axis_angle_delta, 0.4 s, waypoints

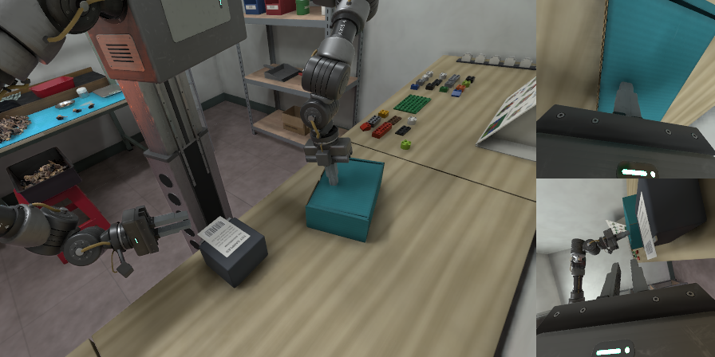R 188 -294 131, 67 74 -8, -5 -7 -100, 19. L 450 9 93, 18 1 -98, 98 5 18, 0. Base. Camera 633 -569 596, -44 65 -62, 87 48 -12

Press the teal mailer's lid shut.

right position: -1.4 -0.7 -2.8; rotation: 0.35 -0.55 -0.76 1.1
left position: 0.0 0.0 -0.3; rotation: -0.26 0.93 0.27 0.1
base: 0.0 0.0 0.0
